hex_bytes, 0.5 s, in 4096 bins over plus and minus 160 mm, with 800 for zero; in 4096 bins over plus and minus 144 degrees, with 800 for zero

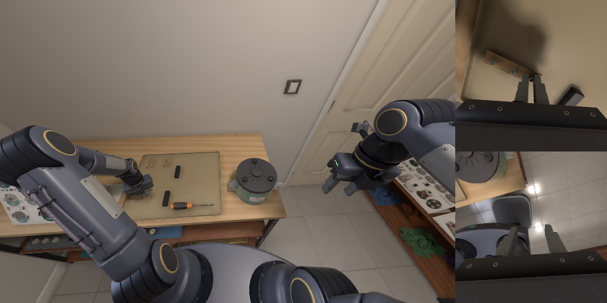R 296 369 200, 0 100 0, 99 0 -11, 48. L -403 703 354, 0 100 0, 90 0 44, 8. Base. Camera 1592, 0 74 68, 100 0 0

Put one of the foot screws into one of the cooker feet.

8037FC8008008008009117F18216D08007FF7F9FFE800800800
